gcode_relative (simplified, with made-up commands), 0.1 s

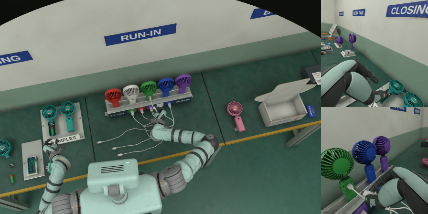R 500 -266 184, 75 34 -57, 41 -91 0, 2, tips 13 29 104, 13 50 105, 5 38 53. L 402 309 277, 78 -25 -58, -29 -96 1, 11, tips 13 -23 104, 13 -56 106, 5 -36 62. Base. Camera -224 -93 1894, 39 -11 -91, -22 -97 2

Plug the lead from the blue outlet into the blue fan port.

T1 G91 G1 X3.7 Y-21.2 Z-0.1 A-0.2 B0.0 C-3.8 S0.0
T2 G91 G1 X0.0 Y0.0 Z0.0 A0.0 B0.0 C0.0 S11.1
